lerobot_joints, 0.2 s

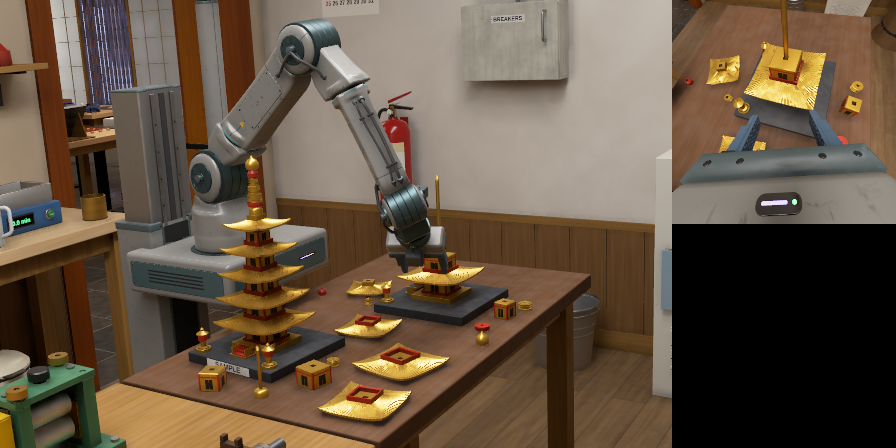R joints 8 41 5 112 47 56 31, 477 122 123, -22 67 -71, 95 32 0, 70. Torso joints 528. Base. Camera 1373 -1442 631, -56 80 -22, 82 57 -6
{"j1.pos": 7.6, "j2.pos": 41.4, "j3.pos": 5.3, "j4.pos": 112.5, "j5.pos": 47.0, "j6.pos": 56.4, "j7.pos": 30.9, "grip.pos": 64, "t1.pos": 528.3, "forward.pos": 0.0, "left.pos": 0.0, "turn_left.pos": 0.0}

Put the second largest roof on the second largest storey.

{"j1.pos": 8.8, "j2.pos": 48.4, "j3.pos": 2.2, "j4.pos": 98.7, "j5.pos": 32.6, "j6.pos": 69.0, "j7.pos": 27.1, "grip.pos": 64, "t1.pos": 528.3, "forward.pos": 0.0, "left.pos": 0.0, "turn_left.pos": 0.0}
